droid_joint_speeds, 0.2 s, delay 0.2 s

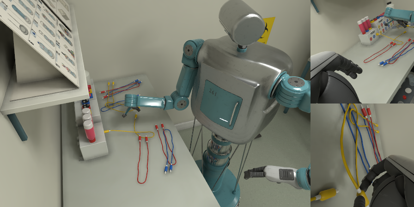R joints 15 -1 29 96 -56 -111 44, 264 -470 50, -51 9 -86, -19 -98 1, 2, tips 18 35 106, 20 58 108, 7 45 63. L joints 85 103 -95 122 133 -53 -48, 292 327 250, -18 -34 -92, -64 75 -15, 96, tips 15 12 123, 21 -106 124, 4 -106 125. Torso joints 372. Base. Camera 884 410 978, -51 -58 -64, -75 66 0

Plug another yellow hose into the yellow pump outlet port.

[-0.48, 0.22, -0.38, 0.61, 0.63, 0.59, -0.74, 1.00, 0.004, 0.020, -0.015, 0.001, -0.016, -0.014, 0.000, 0.000, 0.000, 0.00, 0.00, 0.00, 0.00, 0.00, 0.00, 0.00, 0.00, 0.000, 0.000, 0.000, 0.000, 0.000, 0.000, 0.000, 0.000, 0.000, -0.001, 0.000, 0.000, 0.00]
